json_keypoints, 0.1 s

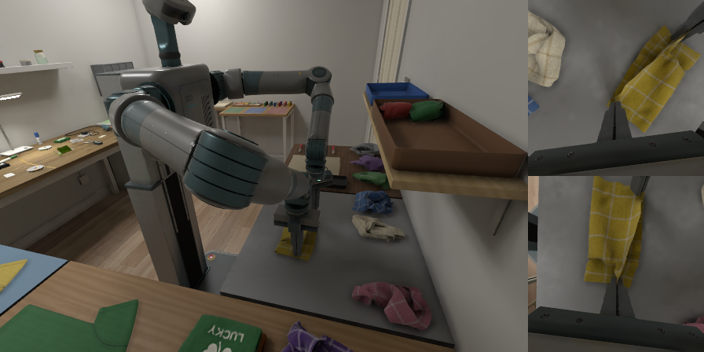R 495 -165 785, 0 9 -100, 100 -5 0, 2. L 522 44 784, 0 -11 -99, -74 -67 7, 2. Camera 591 -768 1377, -27 85 -46, 96 28 -5
{"right": {"points": [494.9, -175.2, 904.9, 484.4, -164.1, 785.4, 506.1, -165.2, 785.3]}, "left": {"points": [521.3, 57.4, 903.6, 513.7, 36.7, 785.1, 529.7, 51.1, 783.5]}}

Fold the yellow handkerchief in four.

{"right": {"points": [495.8, -174.1, 901.8, 486.3, -163.2, 782.3, 506.2, -164.2, 782.3]}, "left": {"points": [522.4, 56.5, 901.0, 515.3, 36.9, 782.3, 531.4, 51.4, 780.9]}}
